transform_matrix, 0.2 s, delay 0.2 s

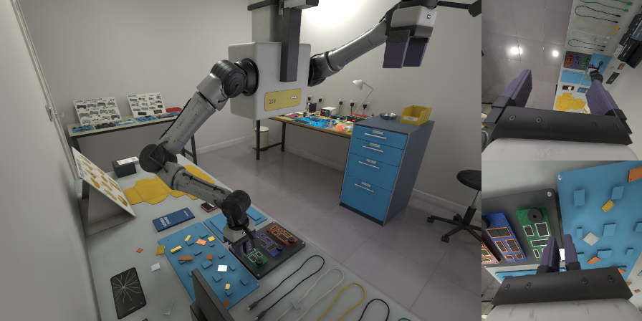R 281 -369 868, 11 1 -99, 7 -100 0, 12. L 508 -52 1435, 0 0 -100, 0 -100 0, 94. Base. Camera 752 -704 1449, -74 54 -40, 59 80 -2
right matrix: 0.991 0.074 0.111 0.281 0.074 -0.997 0.008 -0.369 0.111 0.000 -0.994 0.868; gripper: 0.012
left matrix: 1.000 0.000 -0.001 0.508 0.000 -1.000 0.000 -0.052 -0.001 0.000 -1.000 1.435; gripper: 0.094
base: 0.000 0.000 0.000

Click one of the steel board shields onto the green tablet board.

right matrix: 0.993 0.023 0.113 0.259 0.023 -1.000 0.001 -0.307 0.113 0.002 -0.994 0.856; gripper: 0.006
left matrix: 1.000 0.001 -0.001 0.508 0.001 -1.000 0.000 -0.052 -0.001 0.000 -1.000 1.435
